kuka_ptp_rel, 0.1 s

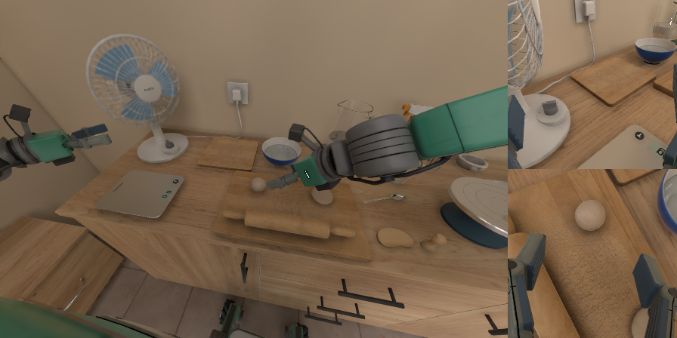R joints 124 20 58 124 63 29 68, 431 28 324, 35 57 -74, 84 -54 -2, 78. L joints 152 34 -50 120 87 -90 28, 411 510 386, 82 -57 -7, -55 -82 19, 116. Torso joints 238. Base. Head 15 43. Camera 122 24 626, 71 19 -68, 26 -97 0

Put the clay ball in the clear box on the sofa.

R: PTP_REL {A1 -0.54, A2 -3.58, A3 -0.37, A4 -3.00, A5 3.13, A6 0.62, A7 -0.92}
L: PTP_REL {A1 0.04, A2 -0.08, A3 0.00, A4 0.10, A5 0.03, A6 0.03, A7 -0.04}
